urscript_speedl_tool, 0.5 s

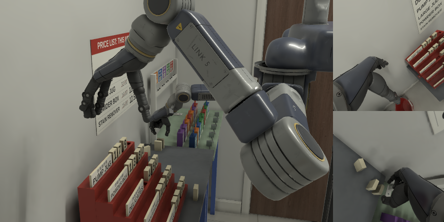R -27 536 1398, 8 97 22, -95 0 32, 25, tips 15 19 124, 15 75 125, 6 43 74, -10 40 66, -21 39 60. L -93 199 628, 0 100 0, 92 0 -39, 96, tips 15 12 123, 21 -106 124, 4 -106 125, -13 -107 122, -28 -104 102. Base. Camera 610, 0 30 96, 100 0 0

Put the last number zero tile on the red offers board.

speedl(in_tool([0.007, 0.001, 0.019, 0.00, 0.00, 0.00]), a=5) # right
rq_move(188) # right
set_thumb([0.000, 0.000, 0.000]) # right
set_index([0.000, 0.000, 0.000]) # right
set_middle([0.000, 0.000, 0.000]) # right
set_ring([0.000, 0.000, 0.000]) # right
set_little([0.000, 0.000, 0.000]) # right
speedl(in_tool([0.000, 0.000, 0.000, 0.00, 0.00, 0.00]), a=5) # left
rq_move(0) # left
set_thumb([0.000, 0.000, 0.000]) # left
set_index([0.000, 0.000, 0.000]) # left
set_middle([0.000, 0.000, 0.000]) # left
set_ring([0.000, 0.000, 0.000]) # left
set_little([0.000, 0.000, 0.000]) # left
set_base([0.000, 0.000, 0.000])
